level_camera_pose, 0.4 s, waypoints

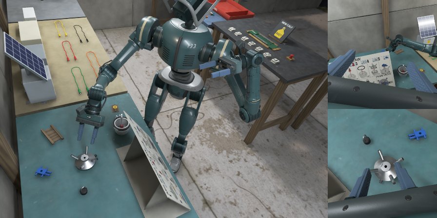R -245 847 628, -15 77 -62, -97 -1 23, 50. L 242 517 771, -93 21 -29, -22 33 92, 110. Base. Camera 983, 8 70 71, 99 -12 0
R439712407485577438403499523050 L560629443407521471478533592110 B500500500

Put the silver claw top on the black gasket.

R436734399480576439405499530050
